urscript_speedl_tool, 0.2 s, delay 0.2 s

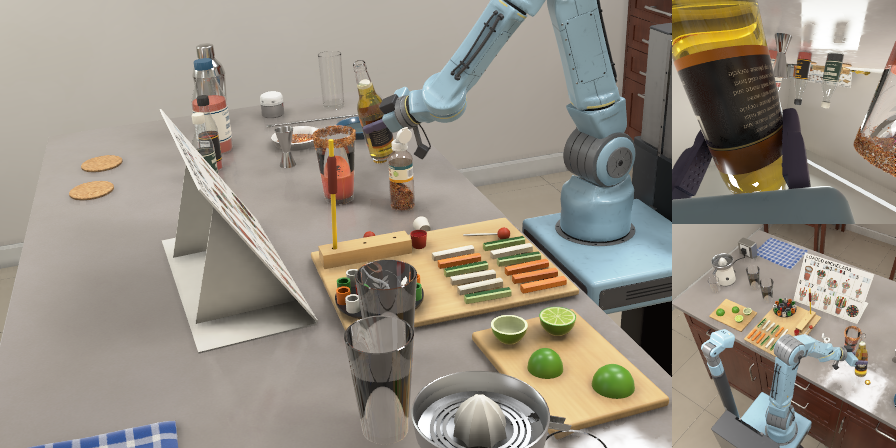R 26 595 1713, -78 42 46, -35 31 -88, 60. Base. Camera 714, -3 43 90, 100 8 0

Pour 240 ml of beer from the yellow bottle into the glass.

speedl(in_tool([0.007, -0.029, 0.025, -0.16, 0.06, -0.69]), a=5)
rq_move(96)
set_base([0.000, 0.000, 0.00])
